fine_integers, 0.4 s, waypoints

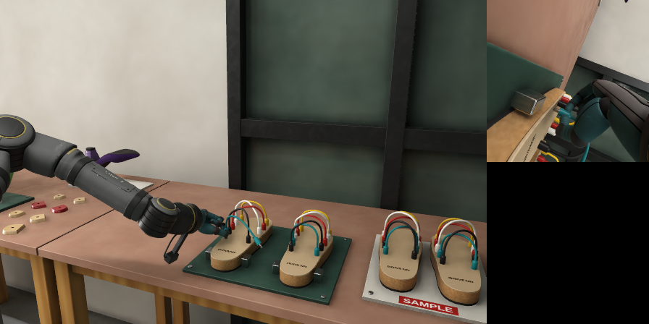R 555 -218 56, 53 -70 -47, 82 58 5, 1, tips 14 29 91, 16 46 92, 5 38 52. Base. Camera -231 -589 454, 89 38 -26, 39 -92 -1
55468,-21757,5603,10003,18538,-5283,75,1415,2885,9057,1554,4596,9189,534,3844,5214,0,0,0

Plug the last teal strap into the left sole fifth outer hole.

55404,-21806,4947,9955,18514,-5344,32,1678,4598,8039,1952,3004,8090,535,3845,5229,-4,-10,0
